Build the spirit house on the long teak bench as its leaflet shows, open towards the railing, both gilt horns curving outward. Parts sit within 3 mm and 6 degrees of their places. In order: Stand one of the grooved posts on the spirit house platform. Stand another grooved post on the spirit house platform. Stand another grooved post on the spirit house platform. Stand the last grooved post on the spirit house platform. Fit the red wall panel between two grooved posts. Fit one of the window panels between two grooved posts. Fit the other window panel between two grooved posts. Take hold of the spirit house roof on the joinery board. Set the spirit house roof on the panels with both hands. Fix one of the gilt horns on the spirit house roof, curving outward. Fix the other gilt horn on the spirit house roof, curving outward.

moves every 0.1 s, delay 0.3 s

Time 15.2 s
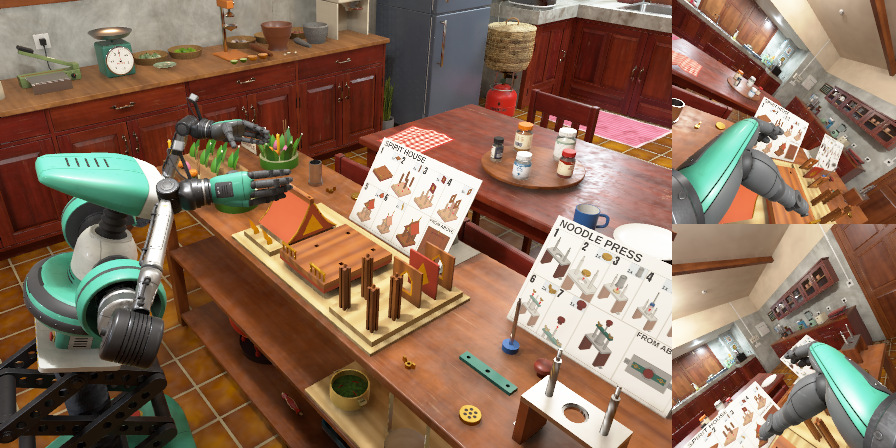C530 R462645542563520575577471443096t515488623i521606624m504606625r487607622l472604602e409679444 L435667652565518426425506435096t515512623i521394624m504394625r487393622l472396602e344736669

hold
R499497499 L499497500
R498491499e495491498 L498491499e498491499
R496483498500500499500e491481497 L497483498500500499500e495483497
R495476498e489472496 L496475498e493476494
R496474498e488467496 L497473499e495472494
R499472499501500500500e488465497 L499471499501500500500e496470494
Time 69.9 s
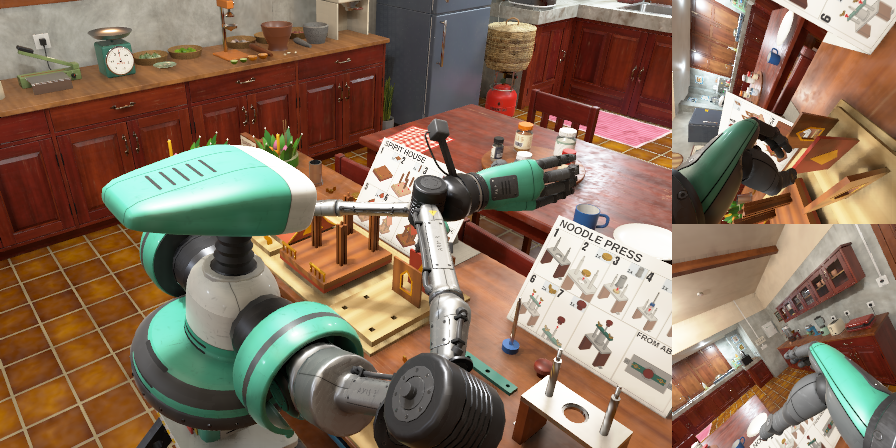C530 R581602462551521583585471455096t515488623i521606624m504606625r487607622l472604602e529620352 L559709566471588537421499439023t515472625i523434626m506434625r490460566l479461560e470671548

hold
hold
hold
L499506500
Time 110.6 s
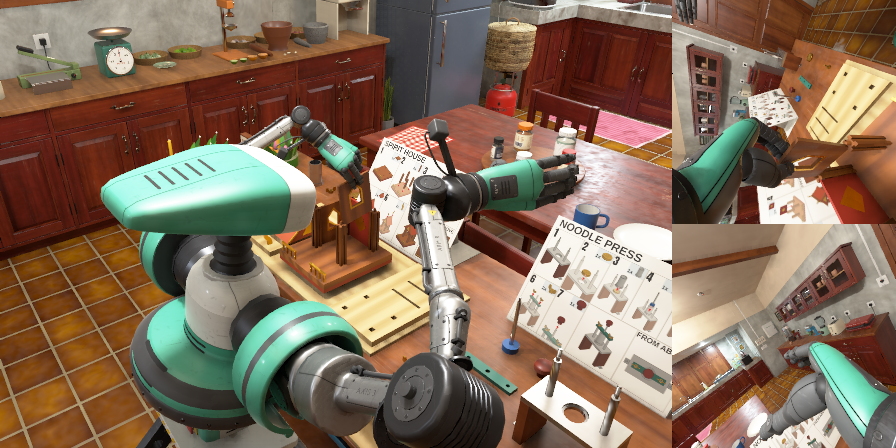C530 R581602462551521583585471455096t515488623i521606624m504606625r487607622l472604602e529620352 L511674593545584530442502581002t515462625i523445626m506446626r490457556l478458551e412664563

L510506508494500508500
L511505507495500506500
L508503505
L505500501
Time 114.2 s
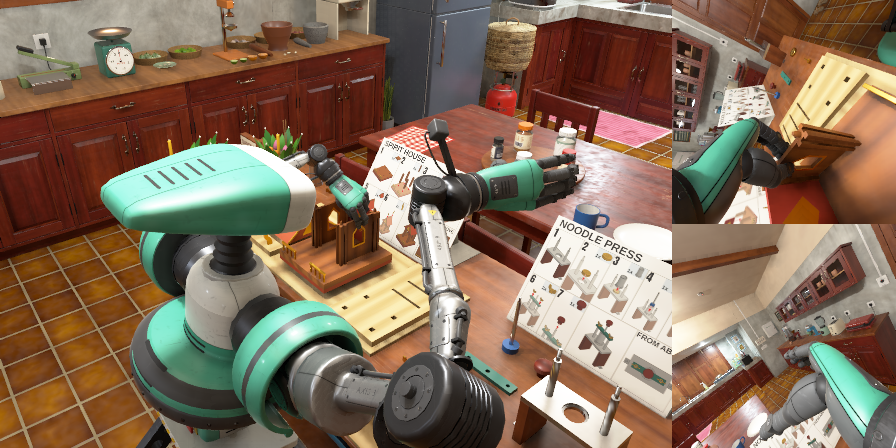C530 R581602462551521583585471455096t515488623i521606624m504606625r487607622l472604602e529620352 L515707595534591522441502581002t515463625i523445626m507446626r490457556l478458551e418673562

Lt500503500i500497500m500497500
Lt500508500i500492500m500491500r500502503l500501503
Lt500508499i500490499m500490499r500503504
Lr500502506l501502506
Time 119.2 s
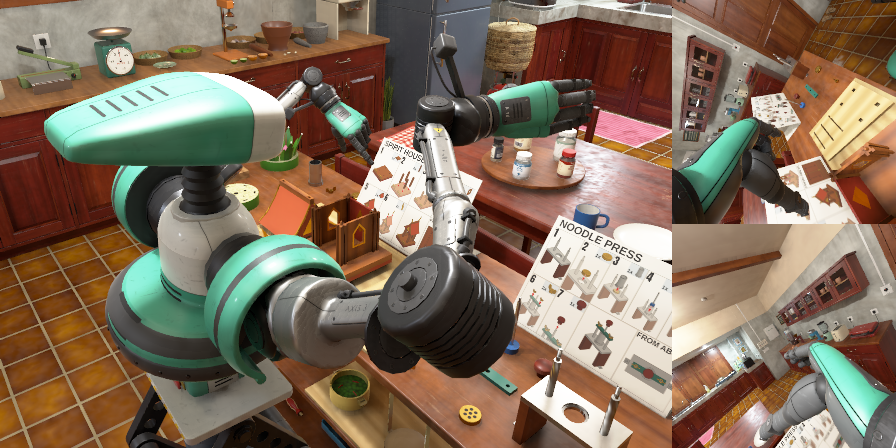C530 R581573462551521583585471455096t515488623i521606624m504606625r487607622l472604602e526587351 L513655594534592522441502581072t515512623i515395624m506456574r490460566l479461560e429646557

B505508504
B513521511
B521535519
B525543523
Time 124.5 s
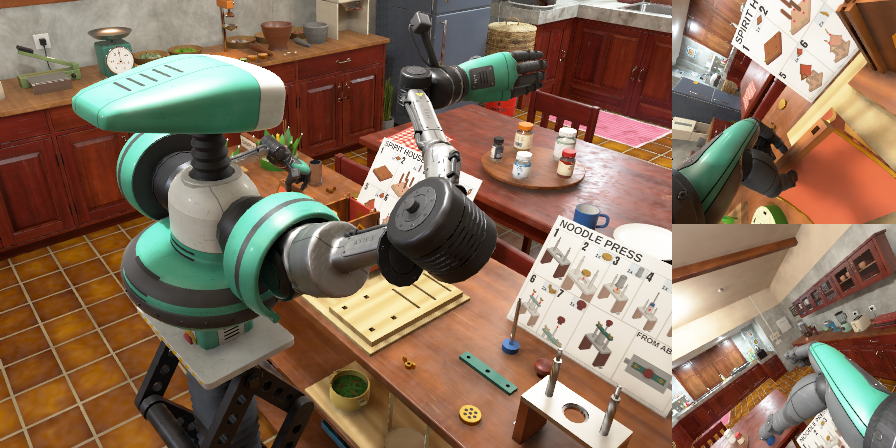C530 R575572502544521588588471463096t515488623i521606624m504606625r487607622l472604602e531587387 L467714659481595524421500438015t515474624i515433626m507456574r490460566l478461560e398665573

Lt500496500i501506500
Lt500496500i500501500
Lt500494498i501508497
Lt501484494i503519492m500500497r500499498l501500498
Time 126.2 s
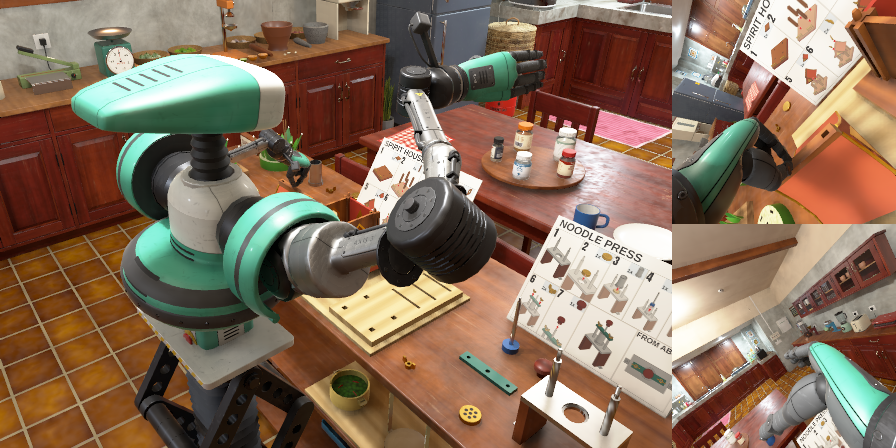C530 R575572502544521588588471463096t515488623i521606624m504606625r487607622l472604602e531587387 L467708659481595525421500438000t515460622i517451623m507456564r490459557l479460552e397663574

Ll501502501
hold
hold
hold
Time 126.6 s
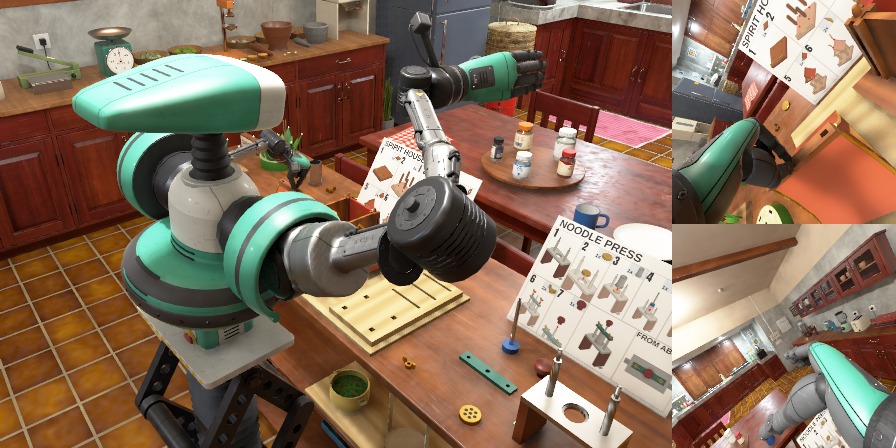C530 R575572503544521588588471463096t515488623i521606624m504606625r487607622l472604602e531587387 L467710659481595524421500438000t514461624i516448626m506457573r490460565l479461559e397664574

Ll500500499
hold
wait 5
L500492500t501501500i500497500l500499505
L499485501499500500500t501506500i499490501
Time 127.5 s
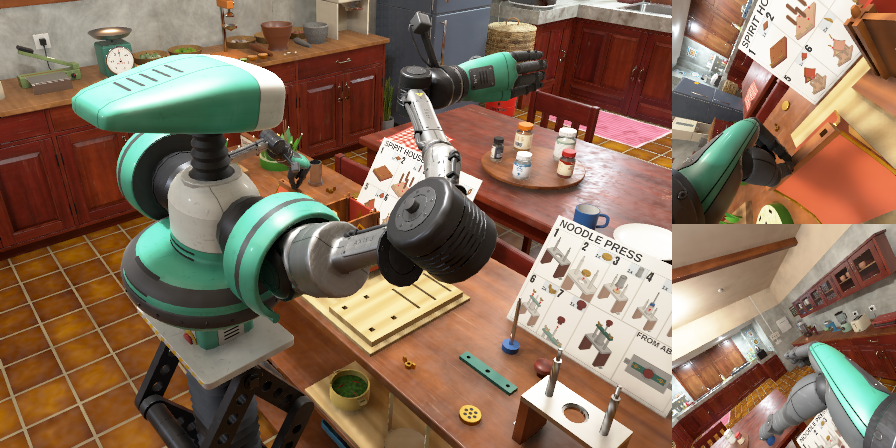C530 R575572502544521588588471463096t515488623i521606624m504606625r487607622l472604602e531587387 L466709659481595524421500438000t514461624i516447626m506457574r490460566l479462554e397664574

L494483507496499497500t500512500i498486500
L489487513493499495500t500515500i499484499
L485493519491499494500
L484497521491499493500
L484499520491499493500
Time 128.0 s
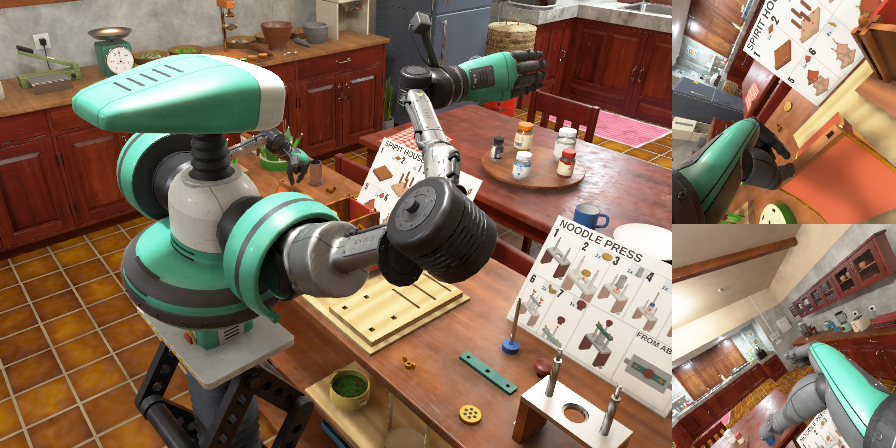C530 R575572502544521588588471463096t515488623i521606624m504606625r487607622l472604602e531587387 L465704660483596521422499438007t515469624i515437626m506457574r490460566l479462559e397661576

L486499517492500493500t500501500
L490499513494500495500
L493500508496500497500
hold
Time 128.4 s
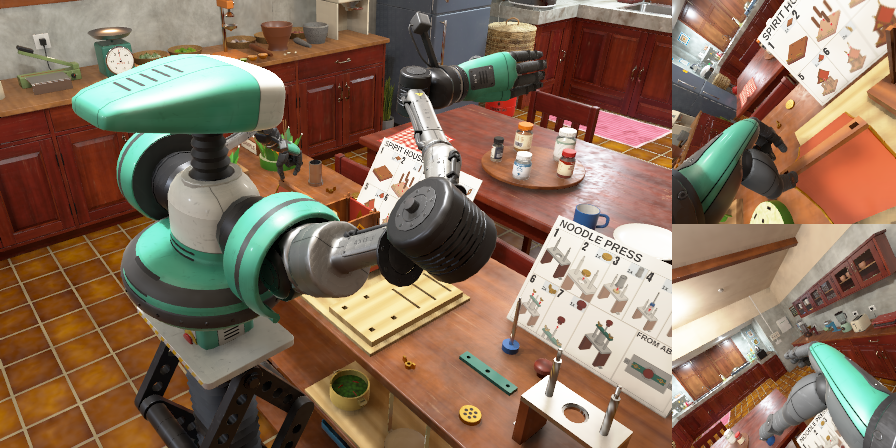C530 R575572502544521588588471463096t515488623i521606624m504606625r487607622l472604602e531587387 L459703668492599508422499437020t515477624i515429625m506457574r490460566l479461559e403658578

L499500501
hold
hold
hold
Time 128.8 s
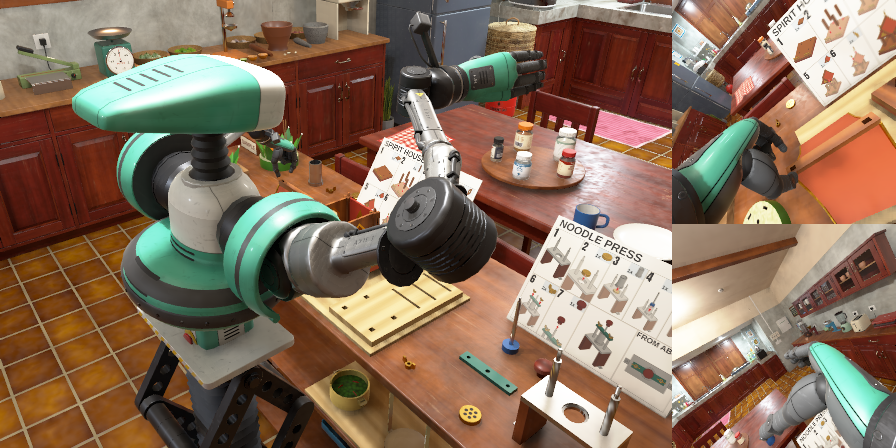C530 R575572502544521588588471463096t515488623i521606624m504606625r487607622l472604602e531587387 L457703671496600503422499437020t515477624i515428625m506457574r490460566l479461559e406656580

L501500499
L503500498 B500501501
L505499497 B500503502
L507499496 B500505503
L508500495500501499500 B501506504
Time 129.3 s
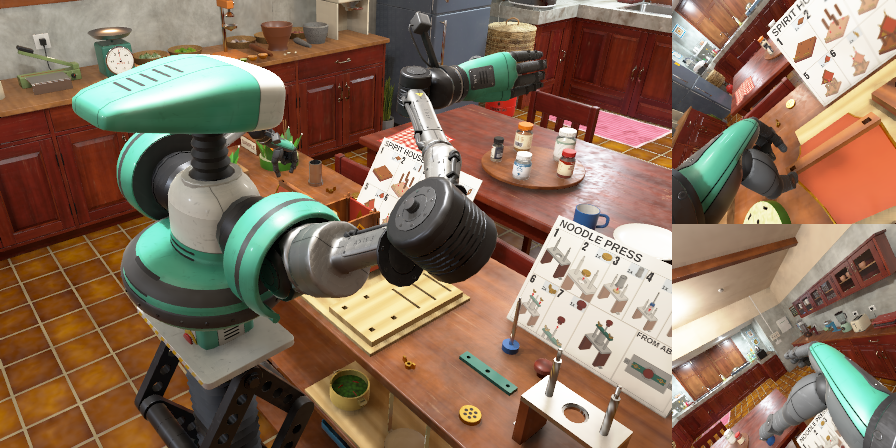C530 R575572502544521588588471463096t515488623i521606624m504606625r487607622l472604602e531587387 L457704670496600503422499437020t515477624i515428625m506457574r490460566l479461559e405657579

L510501494 B501507505
L513500493500501500500 B501508506
L515500491 B501510507
L516499490500502500500 B502511508
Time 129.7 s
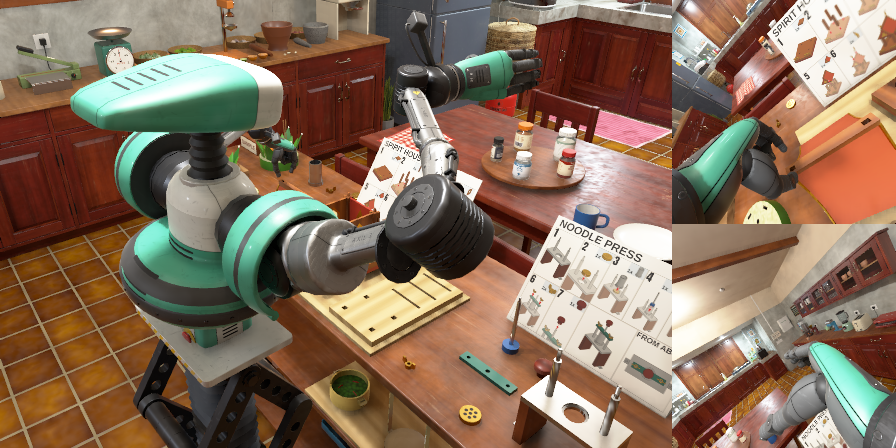C530 R573572506543521588589471464096t515488623i521606624m504606625r487607622l472604602e530587390 L457703670497600503423499437020t515477624i515428625m506457574r490460566l479461559e403658580

L517500490 B502512508
L519501489499502500500 B501512508
L521500487500502500500 B501513509
L522499486500502500500 B502514510
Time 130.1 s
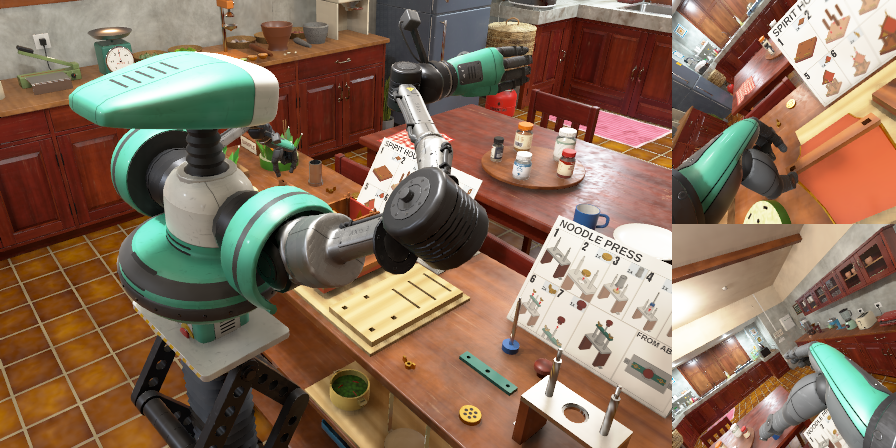C530 R570572512541521589589471466096t515488623i521606624m504606625r487607622l472604602e530587396 L457703671496600503423499437020t515477624i515428625m506457574r490460566l479461559e399659582

L523499486500502500500 B502516511
L524500486500503500500 B502516511
L524501486e504502499 B502517511
L525500484500502500500 B502517512
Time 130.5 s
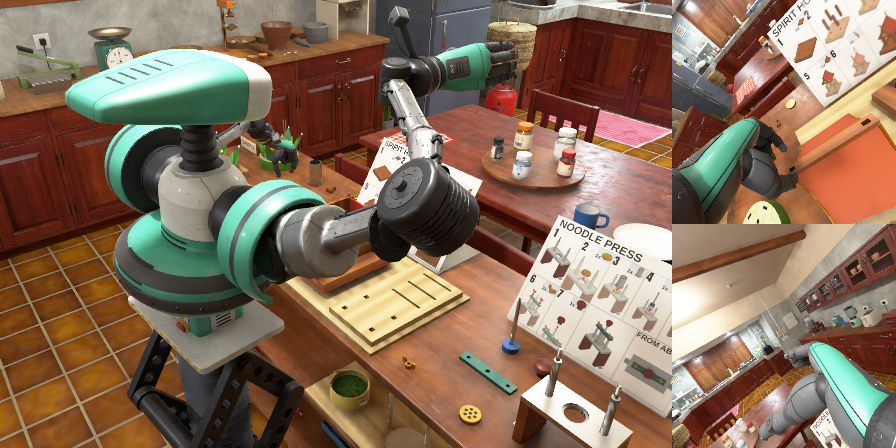C530 R566572520538521590590471468096t515488623i521606624m504606625r487607622l472604602e528587403 L457703670496600503423499437020t515477624i515428625m506457574r490460566l479461559e394661585

L527499484500503500500 B502518512
L527500483 B502517512
L528499483500502499500 B502518512
L527500484499503500500 B502518513
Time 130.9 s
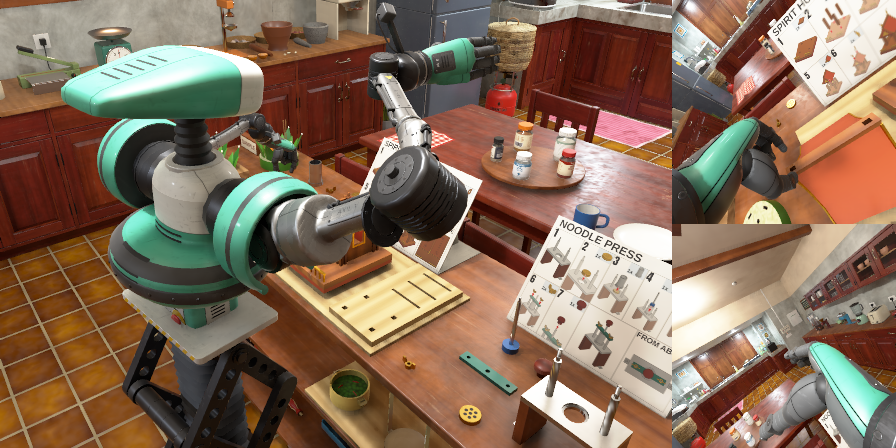C530 R560572530535521591591471471096t515488623i521606624m504606625r487607622l472604602e526587411 L457704670496600503422499437020t515477624i515428625m506457574r490460566l479461559e389662589

L526499484500503500500 B503518513
L526500484500503500500 B502518512
L526500484 B502518512
L526500484500502500500 B502517512
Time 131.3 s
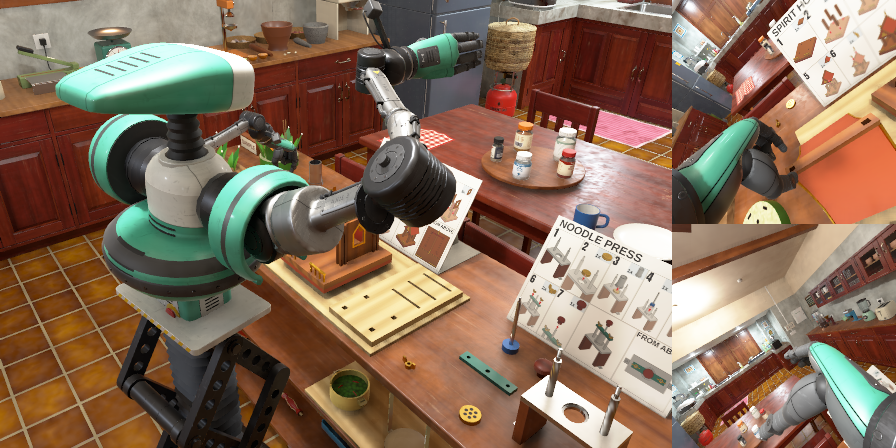C530 R554572539532521592592471474096t515488623i521606624m504606625r487607622l472604602e525587418 L457703670496600503422498437020t515477624i515428625m506457574r490460566l479461559e386664591

L524499484500502500500 B502516512
L525500484500503500500 B502516511
L524499486 B502516510
L523499487500502499500 B502515510
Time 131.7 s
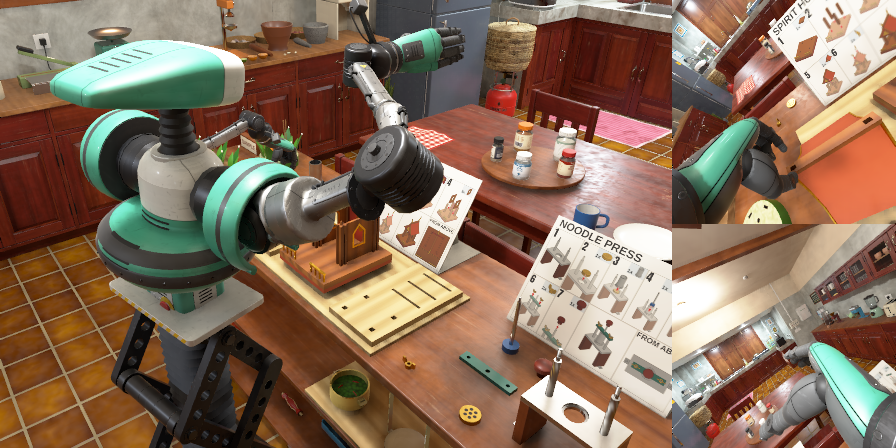C530 R547572550529521593593471478096t515488623i521606624m504606625r487607622l472604602e522587429 L457704671496600503423499437020t515477624i515428625m506457574r490460566l479461559e381666595

L521500488499502499500 B502514510
L519500488500502500500 B502513509
L518500488500502500500 B501512508
L517499489 B501511508
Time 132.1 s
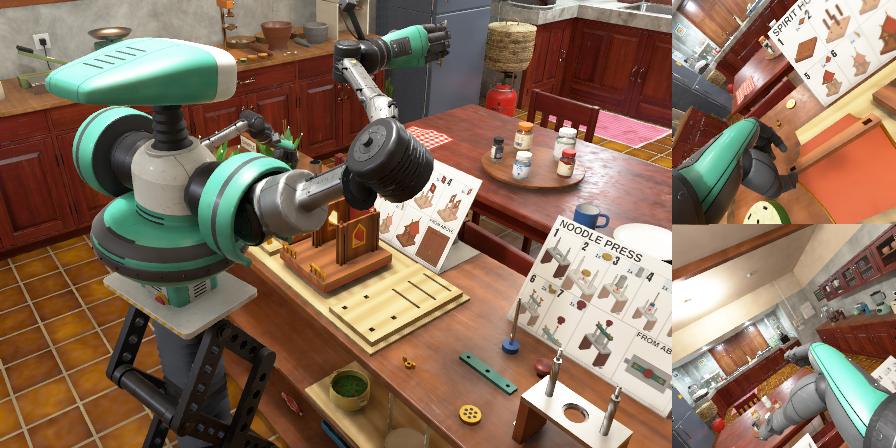C530 R542572557526521594594471480096t515488623i521606624m504606625r487607622l472604602e520587434 L457703671497600503423499437020t515477624i515428625m506457574r490460566l479461559e379666598

L515499491500501500500 B501510507
L513499492500501500500 B501509506
L512500493500501500500 B501508505
L509499494500501500500 B501506504
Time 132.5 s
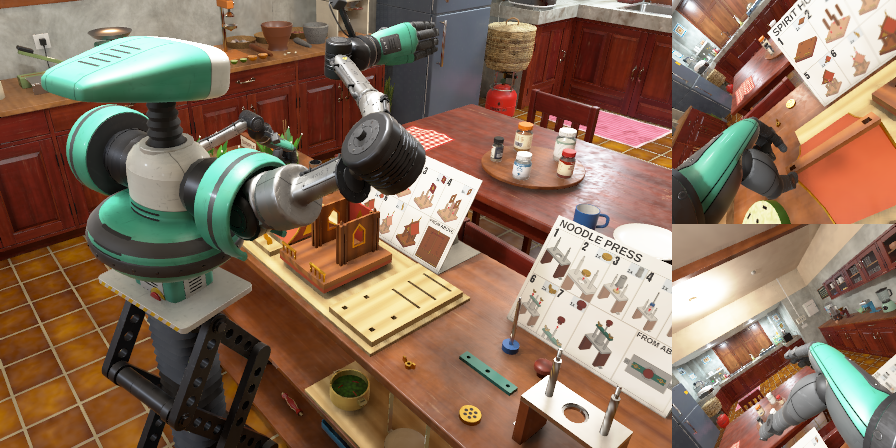C530 R536572564524521595594471483096t515488623i521606624m504606625r487607622l472604602e517587442 L457703671496600503423499437020t515477624i515428625m506457574r490460566l479461559e377667600

L508499495 B501505503
L506499496 B500503503
B500502502
L501500498
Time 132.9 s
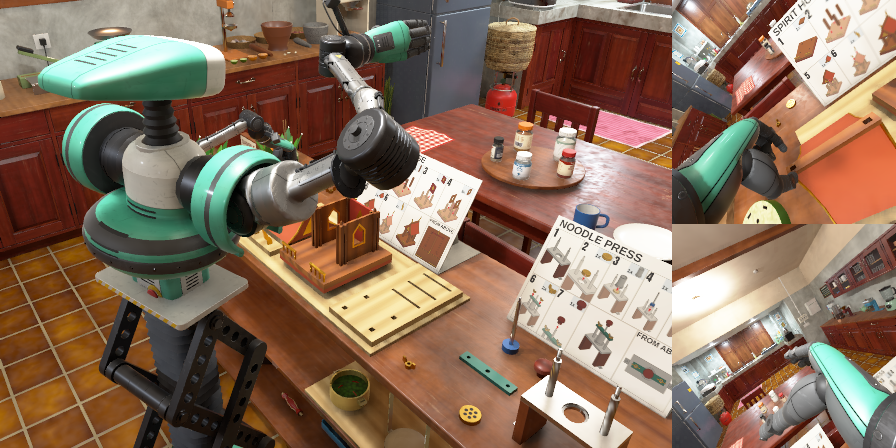C530 R534572567523521595594471484096t515488623i521606624m504606625r487607622l472604602e516587445 L457704671496600502423499437020t515477624i515428625m506457574r490460566l479461559e376668601

L501500498 B501501500
L503501498500501500500 B501502501
L505500497 B501503502
L506500496 B502504503
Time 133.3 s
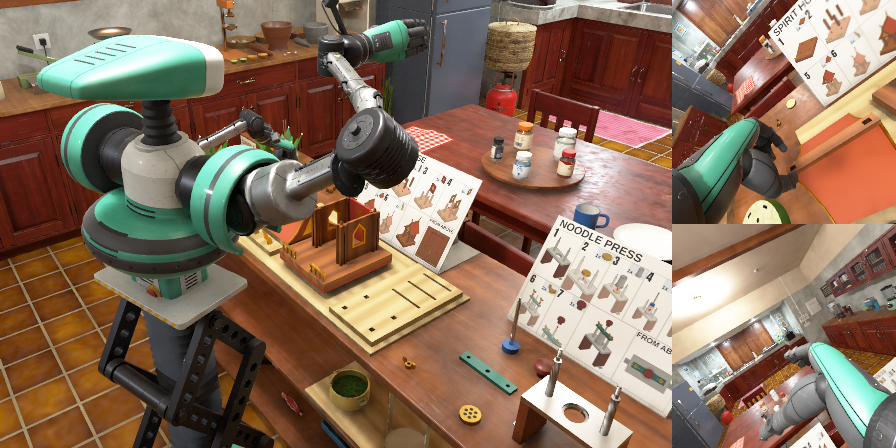C530 R533572568522521595594471484096t515488623i521606624m504606625r487607622l472604602e516587445 L457703670496600503423499436020t515477624i515428625m506457574r490460566l479461559e376668602

L507499493500501500500 B503505504
L509500492 B503507505
L510500491500501500500 B503508506
L511500490500501500500 B504509507
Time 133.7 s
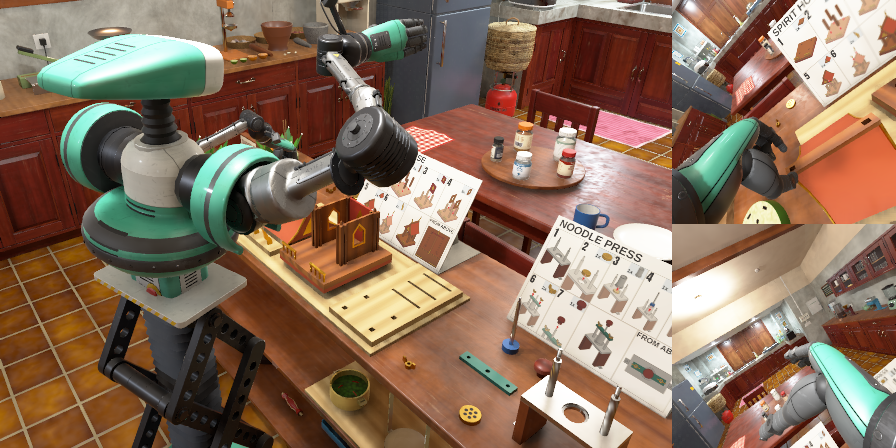C530 R532572570522521595595471485096t515488623i521606624m504606625r487607622l472604602e516587448 L457703670496600503422499437020t515477624i515428625m506457574r490460566l479461559e375668603

L512500488500502500500 B505509507
L515500487 B505510508
L517500486500502500500 B505512509
L518500485500502500500 B506513510
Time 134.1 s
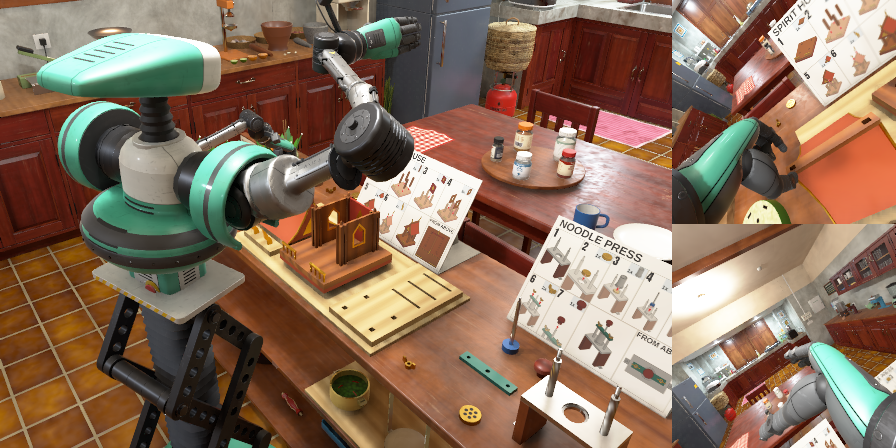C530 R529572575520521596595471486096t515488623i521606624m504606625r487607622l472604602e515587452 L457703670496600503423499437020t515477624i515428625m506457574r490460566l479461559e374669604

L517499485500502500500 B506513510
L518500484500502500500 B506514510
L520500482500502500500 B507515511
L521500481500502500500 B508515511
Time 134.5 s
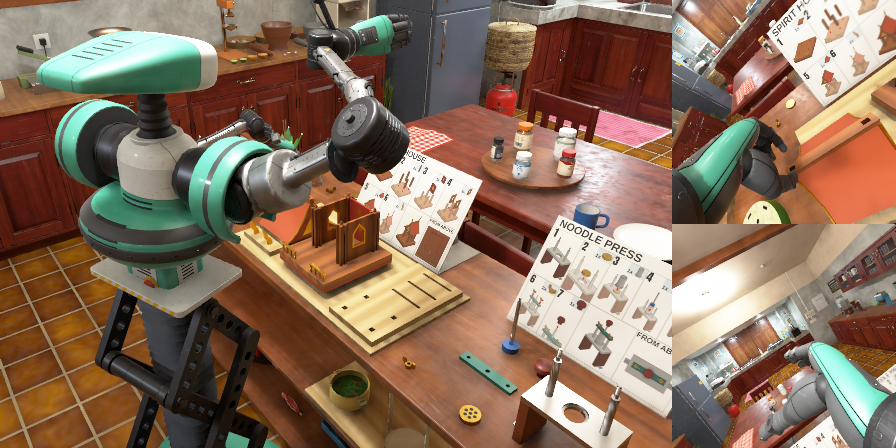C530 R525572582518521596595471489096t515488623i521606624m504606625r487607622l472604602e514587458 L457703670496600503422499437020t515477624i515428625m506457574r490460566l479461559e372670606

L522500482500502500500 B507515512
L522500481500503500500e510500499 B507516512
L522499480500503500500 B507516512
L522499480 B508516512
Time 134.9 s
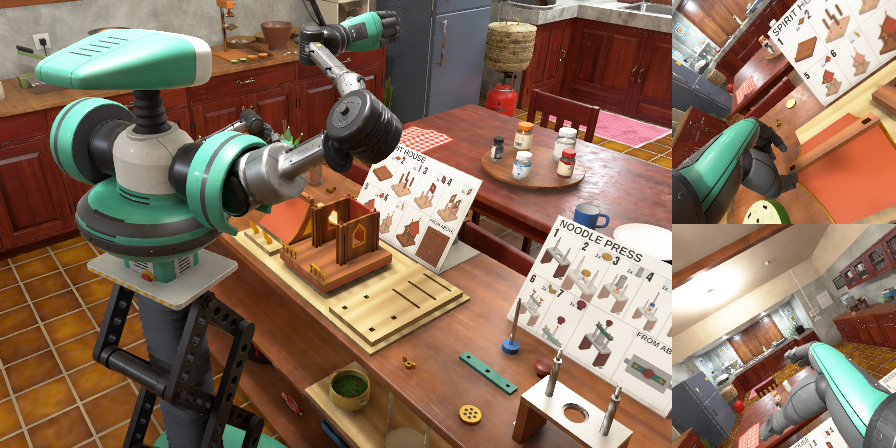C530 R518572593514521597595471492096t515488623i521606624m504606625r487607622l472604602e512587469 L457704671496600503423499437020t515477624i515428625m506457574r490460566l479461559e370671610

L522499480500502500500 B507517513
L522500480500503500500 B508517513
L522500481 B507516512
L522500481500502499500 B508516512
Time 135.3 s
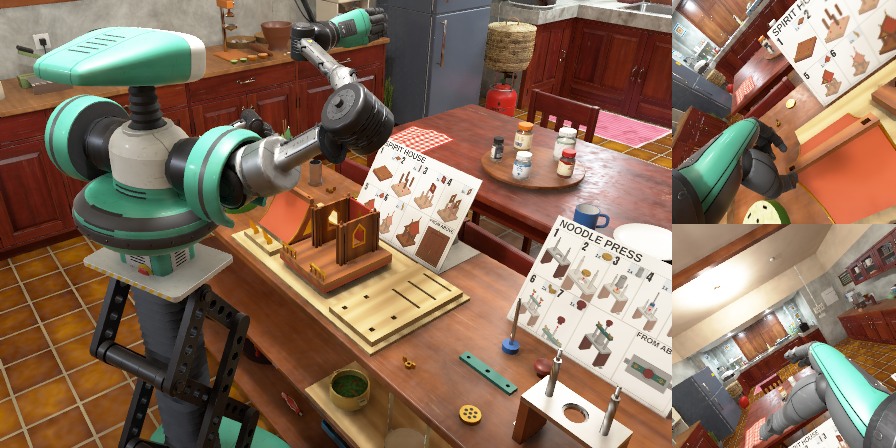C530 R511572603511521597596471496096t515488623i521606624m504606625r487607622l472604602e509587479 L457703670496600503423499436020t515477624i515428625m506457574r490460566l479461559e367671614

L522500481500503500500 B507516512
L521500481500503500500 B507515512
L520499483500502500500 B507515511
L519499482500502500500 B507515511
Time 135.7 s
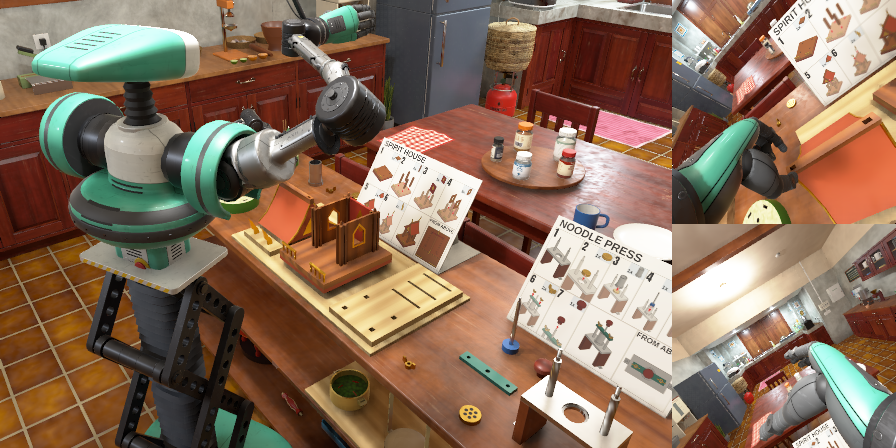C530 R504572612507521598596471499096t515488623i521606624m504606625r487607622l472604602e506587489 L457704670496600503423499437020t515477624i515428625m506457574r490460566l479461559e365671617

L519499483500502500500 B506514510
L517500485500502500500 B506512510
L517499485500502500500 B506512509
L515500487500502500500 B505511508
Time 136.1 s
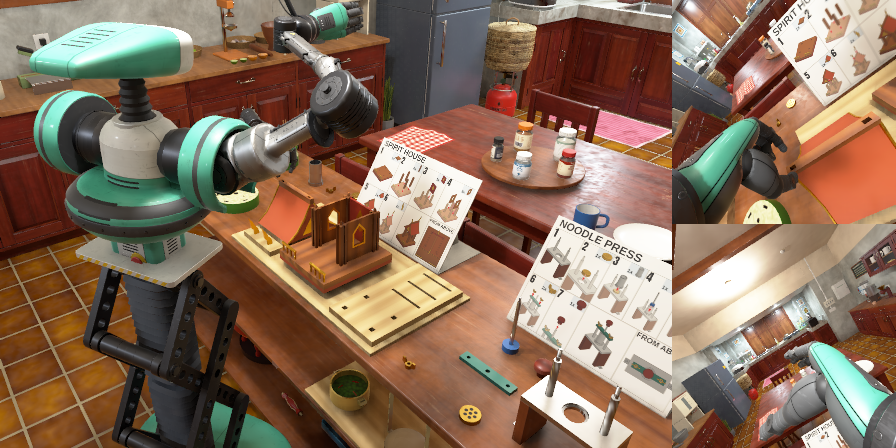C530 R498572620505521598596471502096t515488623i521606624m504606625r487607622l472604602e504587496 L457704671496600503423499437020t515477624i515428625m506457574r490460566l479461559e364671619

L514500488 B504510507
L512499489500501499500 B504509507
L512499489 B504508507
L509500492500501500500 B504507506
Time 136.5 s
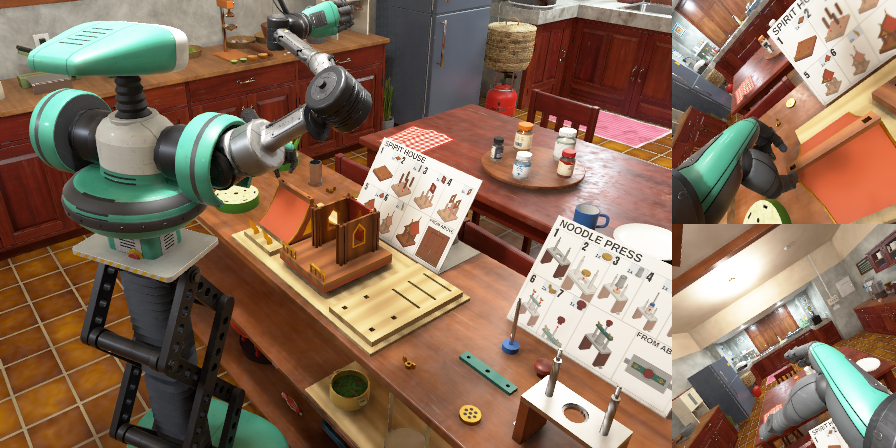C530 R492572627502521598596471504096t515488623i521606624m504606625r487607622l472604602e501587504 L457704671496600503423499437020t515477624i515428625m506457574r490460566l479461559e363671621

L508500493 B503506504
L507499494500501500500 B502505503
L505499495 B501504503
hold
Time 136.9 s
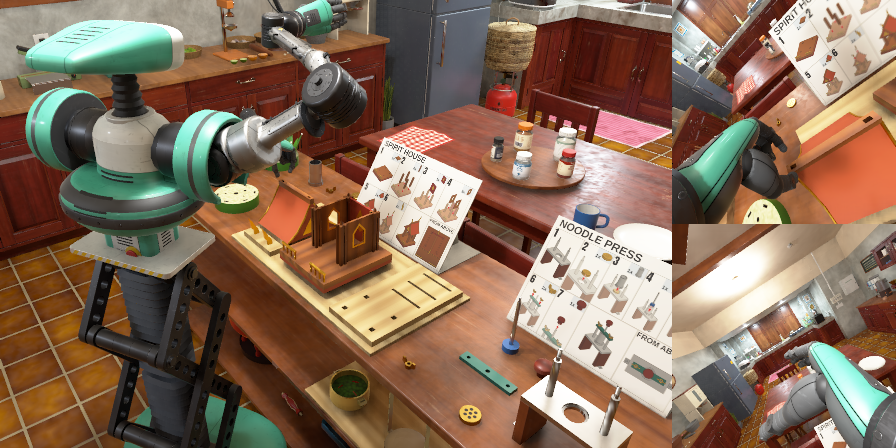C530 R489572631501521598596471506096t515488623i521606624m504606625r487607622l472604602e500587507 L456704671496600503423499436020t515477624i515428625m506457574r490460566l479461559e363671622

L501500499
hold
hold
hold
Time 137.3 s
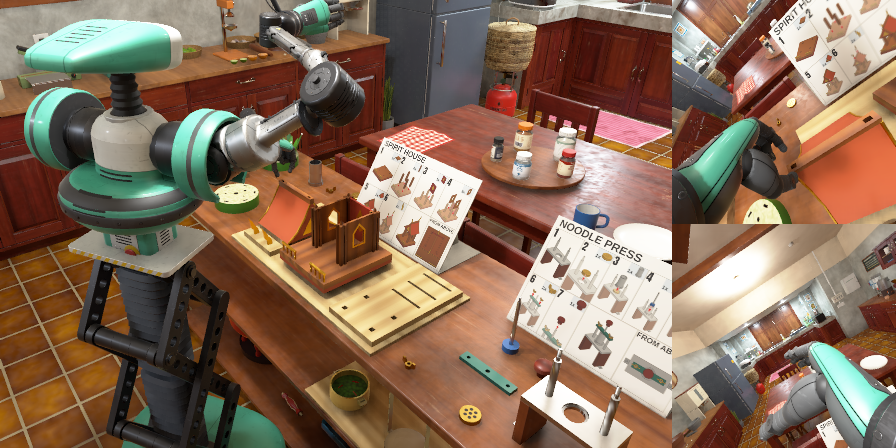C530 R487572633500521598596471506096t515488623i521606624m504606625r487607622l472604602e499587510 L456703671496600503423499436020t515477624i515428625m506457574r490460566l479461559e362671623

hold
hold
Rm500499500
Ri498500500m500488501r500494501l500499500
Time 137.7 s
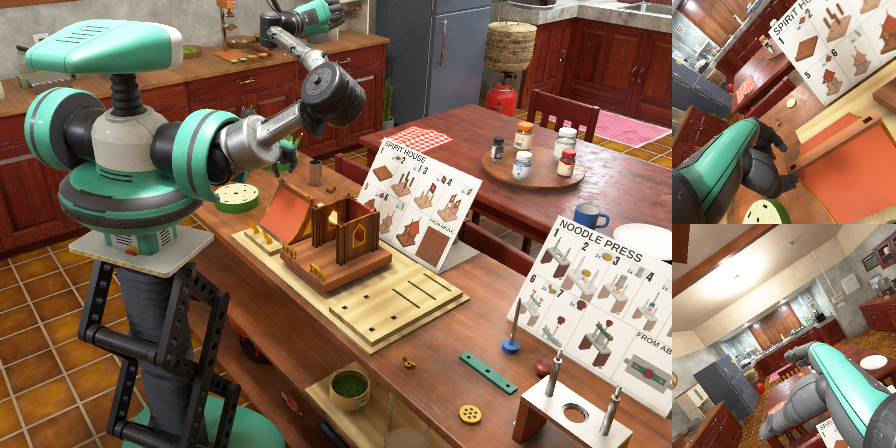C530 R487572632500521598596471506096t515488623i521606624m504606625r487607622l472604602e499587509 L457704671496600503423499436020t515477624i515428625m506457574r490460566l479461559e362671623

Ri496500500m500457488r500467498l502482507
Ri495500500m501442464r502439474l505451500
Rm502458455r502446453l507438474
Ri498500500m502482467r504471453l505458454
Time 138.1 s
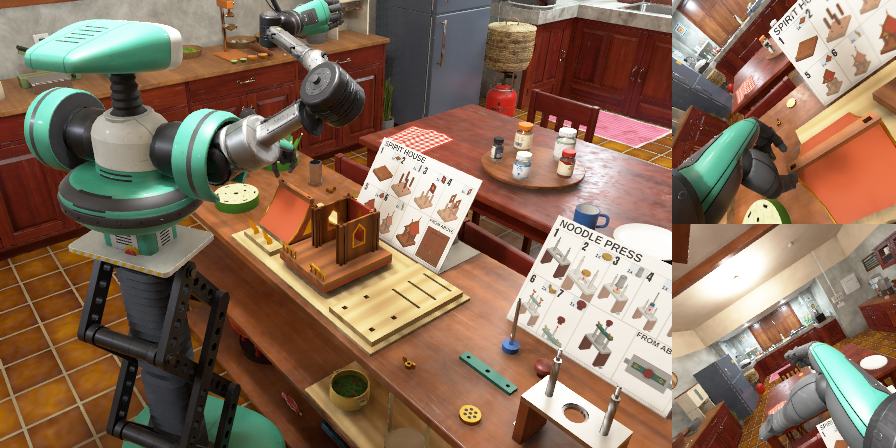C530 R487572632500521598596471506093t515488623i519606624m504587624r487594623l472599605e499587509 L456703671496600503423499436020t515477624i515428625m506457574r490460566l479461559e362671622

Rm501496486r502494474l503487462
Rm500498493r500499492l501500483
Rr500500495l501500494
Rm500500497r500501496l500500496
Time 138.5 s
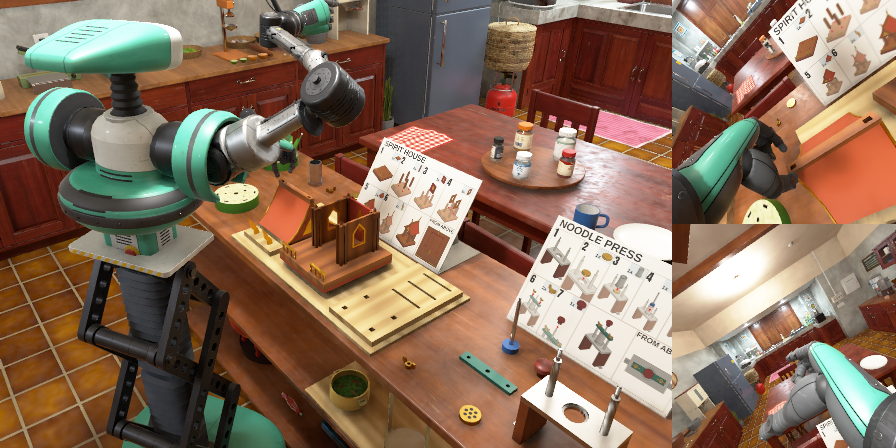C530 R487572632500521598596471506072t515488623i516605624m506544580r490540574l478538571e499587509 L456704671496600503423499436020t515477624i515428625m506457574r490460566l479461559e362671622

R502499500r500500498l500500498
R506497500500499498500r500500499l500500499
R511494499501499497500e502505495
R516492499501498495500e501506492
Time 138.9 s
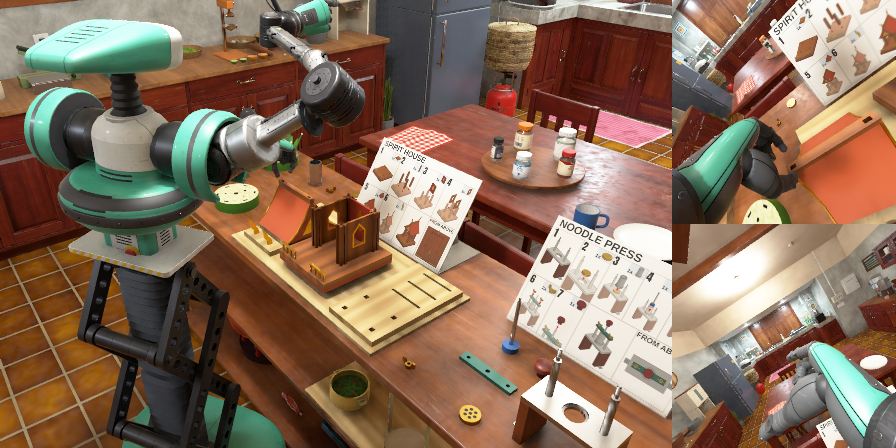C530 R487572632500521598596471506072t515488623i515606624m506543575r490540567l479539560e499587509 L456704671496600503423499436020t515477624i515428625m506457574r490460566l479461559e362671622

R520490498502498494500e502509491
R524490498502498492500e504513490
R528490497502497491500e505516489
R532491496501496489500e506518488
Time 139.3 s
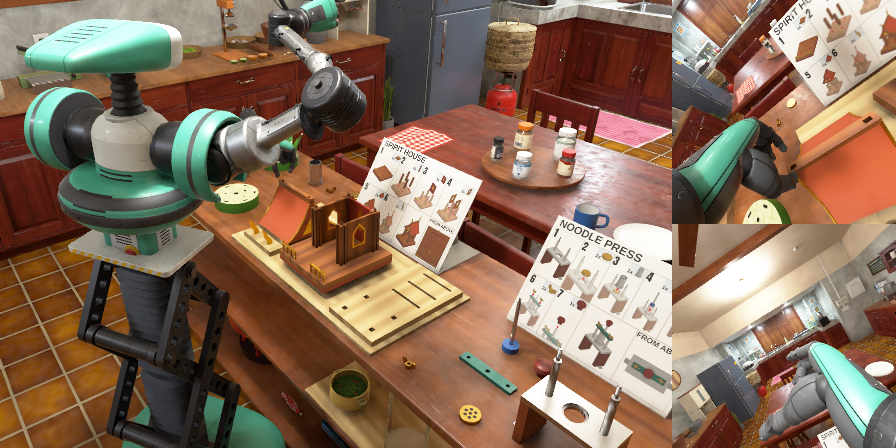C530 R493569632499519598593465508072t515488623i515606624m506544575r490540567l479539560e500590507 L456704671496600503423499436020t515477624i515428625m506457574r490460566l479461559e362671622

R535493495501496487500e507521489
R536496494501496485500e507524490
R536502495500496483500e508528492
R534508497500495481500e508529495
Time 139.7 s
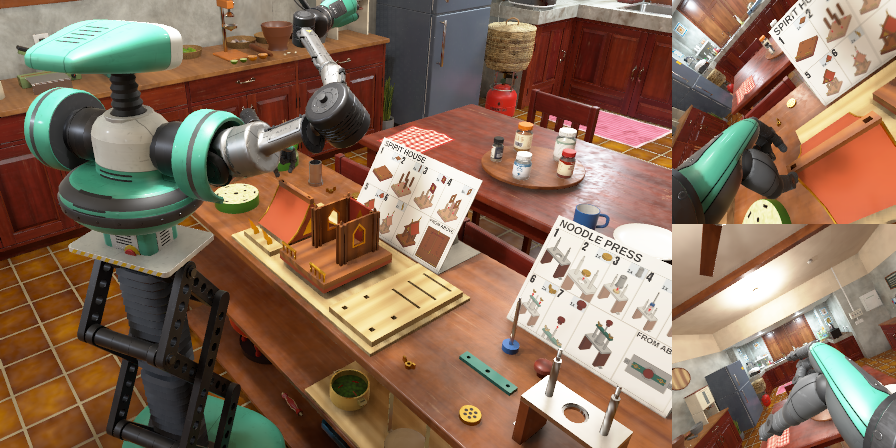C530 R504566631497518598588453512072t515488623i515606624m506544575r490540567l479539560e501595503 L456703671497600503423499436020t515477624i515428625m506457574r490460566l479461559e362671623

R531515500499494479500e509531498
R527523503498493477500e509532501
R521530506497492475500e509532505
R513537511497490473500e509532509
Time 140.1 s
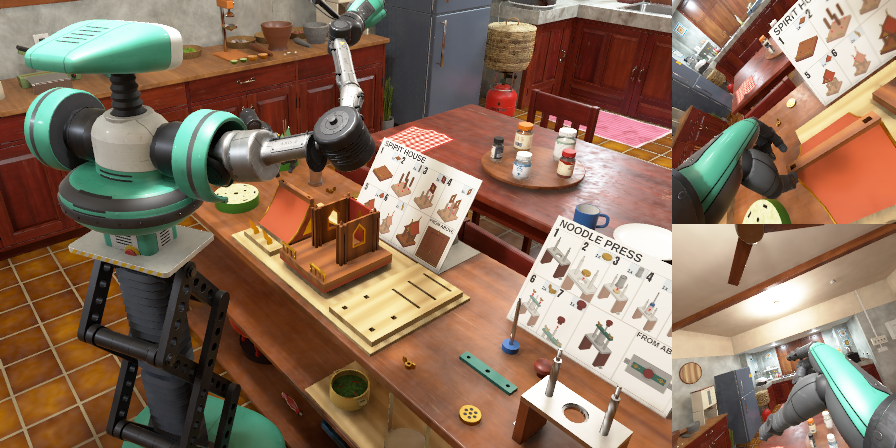C530 R520569630494520598569430519072t515488623i515606624m506544575r490540567l479539560e505609500 L456703671496600503423499436020t515477624i515428625m506457574r490460566l479461559e362671623

R503544517496488471500
R493552522495486470500
R483555524496484468500e508526523 Le500500499
R474559526496481467500e507522526
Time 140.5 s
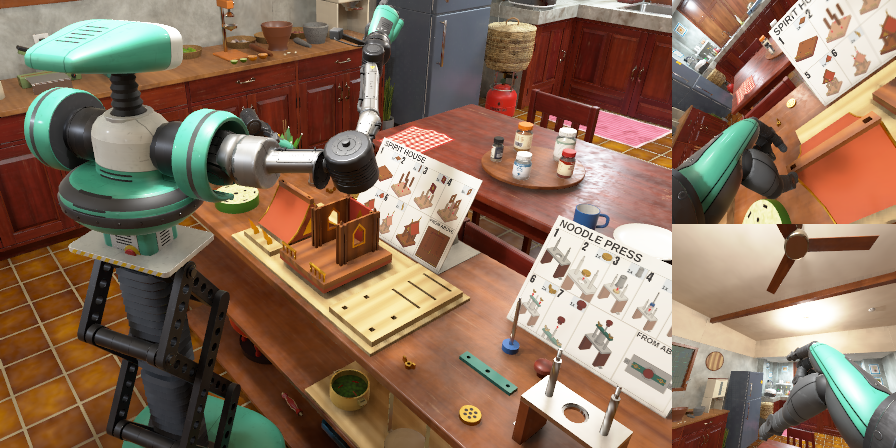C530 R526584634490528595535411530072t515488623i515606624m506544575r490540567l479539560e509621503 L456704671496600503423499436020t515477624i515428625m506457574r490460566l479461559e362671622

R464559525497478466500e506516529
R458567523496476465500e505513532
R454566519498474464500e504508534
R453566514498472465500e502506533
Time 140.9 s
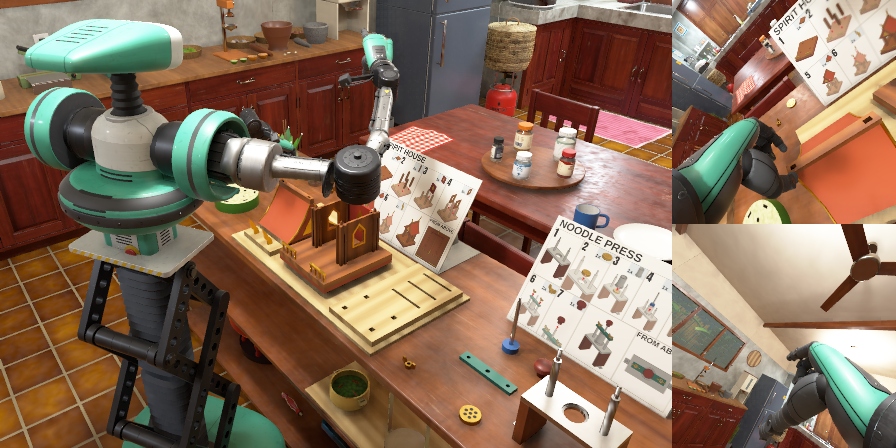C530 R515609644482540590483409537072t515488623i515606624m506544575r490540567l479539560e512631514 L456703671496600503423499436020t515477624i515428625m506457574r490460566l479461559e362671622

R455563508498471466500e501501534
R459561501498469467500e500496534
R466557494498469469500e499493532
R474553489497469471500e498490531
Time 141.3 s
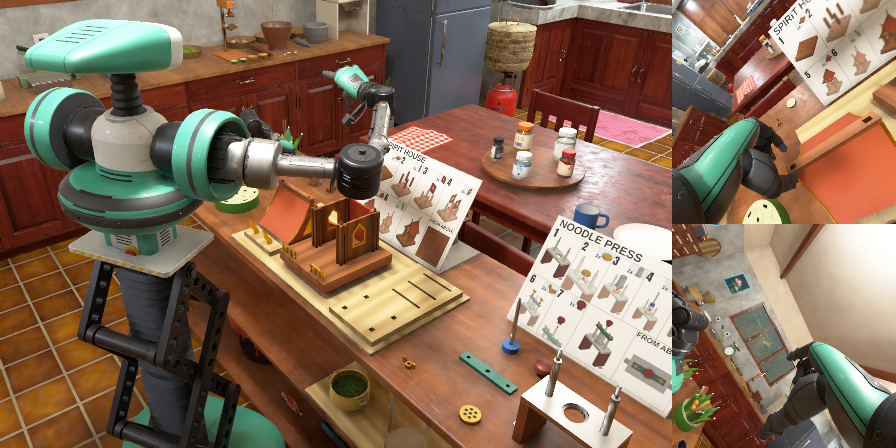C530 R496636650472554580430432521072t515488623i515606624m506544575r490540567l479539560e513634527 L456703671496600503423499436020t515477624i515428625m506457574r490460566l479461559e362671622

R483546485496470473500e497488528
R491540482495471475500e496487527
R498533481495473478500e495487522
R503527481494476481500e495487521
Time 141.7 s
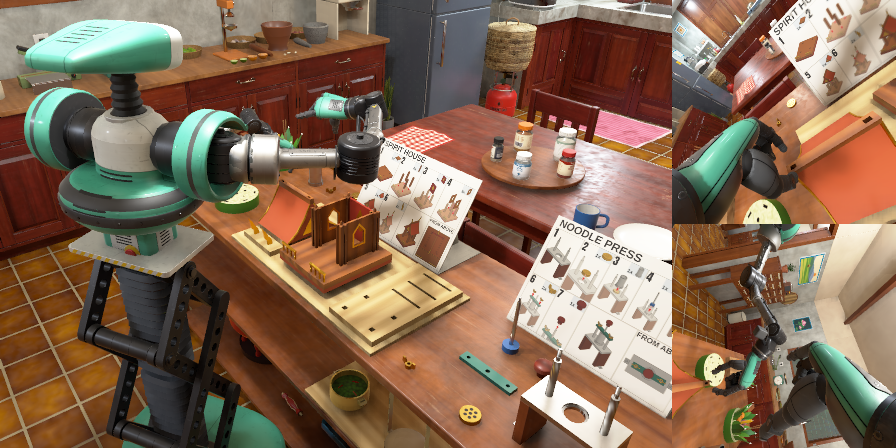C530 R484659645466569564407467485072t515488623i515606624m506544575r490540567l479539560e512630539 L456704671496600503423499436020t515477624i515428625m506457574r490460566l479461559e362671622

R507521481494479484500e495485516
R509516483494482486500e496487516
R510509486495485488500e496488512 Le500500501
R510508488495488491500e497492510
